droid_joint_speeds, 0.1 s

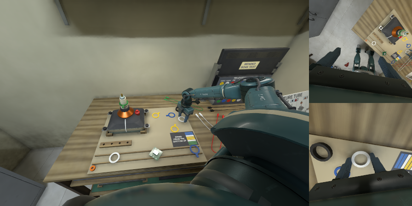R joints 77 74 -108 80 -89 60 104, 412 -512 29, 0 0 -100, -99 12 0, 53. L joints 146 11 -139 48 -31 108 -158, 500 181 564, 0 0 -100, 0 -100 0, 110. Torso joints 423. Base. Head -34 39. Camera 100 -49 583, 64 -44 -62, -57 -82 0

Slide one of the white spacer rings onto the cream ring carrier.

[0.29, 0.00, 0.17, 0.33, -0.14, 0.46, 0.22, 0.53, -0.01, -0.01, 0.00, -0.02, 0.00, 0.00, -0.01, 0.00, 0.000, 0.000, 0.000, 0.00, 0.00, 0.00]
